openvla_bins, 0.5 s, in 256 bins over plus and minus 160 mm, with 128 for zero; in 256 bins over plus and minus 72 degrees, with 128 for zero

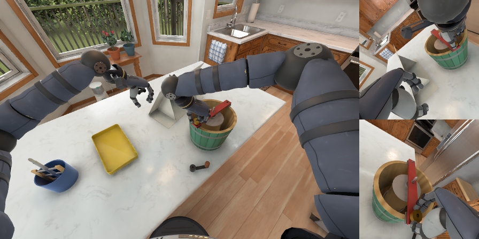R 77 3 588, 0 67 74, 98 -16 15, 23, tips 15 27 124, 24 65 126, 6 66 125, -10 40 65, -21 39 59. L -153 -75 566, 0 67 74, -74 50 -45, 34, tips 15 -23 124, 23 -71 126, 6 -71 126, -10 -40 67, -22 -39 60. Base. Head -2 48. Camera 663, 0 -67 -74

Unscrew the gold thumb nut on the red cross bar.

128 128 128 128 78 72 20 128 129 128 128 127 128 128 126 127 128 128 125 128 129 126 128 128 128 128 128 128 91 128 128 128 128 128 128 128 128 128 128 128 128 128 128 128 128 128 128 128 128
